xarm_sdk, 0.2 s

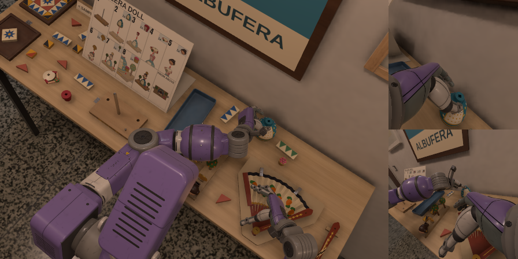R 441 -171 156, -18 68 -71, 97 26 0, 96, tips 15 -12 123, 21 106 124, 4 106 125, -13 107 122. L 753 -47 94, 62 -45 -64, -59 -81 0, 31, tips 15 -15 125, 15 -77 126, 6 -44 75, -10 -40 67. Base. Camera -2 -191 1383, 40 22 -89, 58 -81 6
right.set_servo_cartesian([440.6, -171.5, 155.8, -180.0, -44.9, 104.9])
right.set_gripper_position(850)
right.move_thumb(14.9, -12.1, 123.1)
right.move_index(21.1, 105.7, 124.2)
right.move_middle(4.0, 106.3, 125.3)
right.move_ring(-12.5, 106.7, 121.6)
left.set_servo_cartesian([753.3, -46.5, 93.6, -179.7, -49.9, -36.3])
left.set_gripper_position(271)
left.move_thumb(15.2, -14.8, 124.8)
left.move_index(15.3, -77.2, 125.7)
left.move_middle(6.3, -43.5, 74.6)
left.move_ring(-10.0, -40.0, 66.6)
base.move(0.0, 0.0, 0.0)

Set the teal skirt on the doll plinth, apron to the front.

right.set_servo_cartesian([440.6, -171.4, 155.9, -180.0, -44.9, 105.0])
right.move_thumb(14.9, -12.0, 123.1)
left.set_servo_cartesian([761.6, -52.8, 85.5, -179.6, -50.0, -36.3])
left.set_gripper_position(220)
left.move_thumb(15.3, -18.3, 124.8)
left.move_index(15.3, -71.3, 125.8)
left.move_middle(6.3, -43.5, 74.7)
left.move_ring(-10.0, -40.0, 66.7)
base.move(-0.2, 0.3, 0.0)
